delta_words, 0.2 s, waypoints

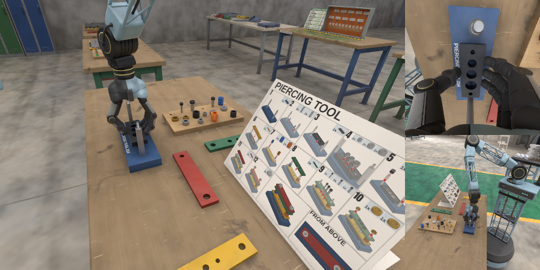R -226 397 669, 2 100 -1, 91 -2 41, 45, tips 0 -36 175, 30 31 177, 0 31 178, -30 31 178. Base. Camera 471, 1 54 84, 100 -1 0

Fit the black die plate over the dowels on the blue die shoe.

R down 1 tipaway 0 close 15t500518495i500491498m500491498r500489497
